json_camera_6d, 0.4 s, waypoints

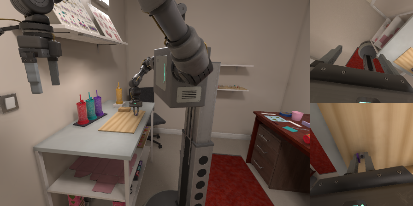R -172 100 1418, -2 96 29, -99 -5 10, 19. L -301 -52 433, -2 96 28, -22 -28 93, 110. Base. Camera 1380, 2 -96 -28
{"right": {"position": [-0.172, 0.100, 1.418], "rotation": [-0.111, 0.285, -0.952, -0.994, -0.048, 0.101], "gripper": 0.019}, "left": {"position": [-0.301, -0.052, 0.433], "rotation": [-0.975, 0.045, -0.216, -0.219, -0.282, 0.934], "gripper": 0.110}, "base": [0.000, 0.000, 0.000]}

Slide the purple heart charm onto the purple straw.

{"right": {"position": [-0.200, 0.033, 1.379], "rotation": [-0.130, 0.278, -0.952, -0.991, -0.054, 0.120], "gripper": 0.000}, "left": {"position": [-0.301, -0.052, 0.434], "rotation": [-0.975, 0.045, -0.216, -0.219, -0.282, 0.934], "gripper": 0.110}, "base": [0.000, 0.000, 0.000]}
